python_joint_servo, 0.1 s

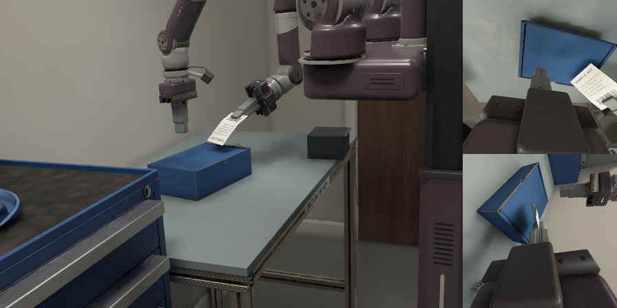R joints 23 56 31 96 -84 -65 -95, 444 -130 944, 42 81 -42, 17 39 91, 0. L joints -16 43 36 62 0 40 10, 512 57 951, -1 0 -100, -12 -99 0, 0. Torso joints 824. Base. Camera -290 1282 1266, 46 -85 -26, -89 -46 -6
right.servo_j([0.394, 0.969, 0.543, 1.678, -1.465, -1.138, -1.650])
right.gripper.move(0.000)
left.servo_j([-0.284, 0.749, 0.620, 1.081, -0.001, 0.698, 0.169])
left.gripper.move(0.000)
torso.move(0.824)
base.move(0.000, 0.000, 0.000)

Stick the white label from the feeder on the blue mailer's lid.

right.servo_j([0.228, 1.040, 0.414, 1.530, -1.611, -1.099, -1.401])
left.servo_j([-0.289, 0.759, 0.613, 1.072, 0.002, 0.705, 0.166])
left.gripper.move(0.005)
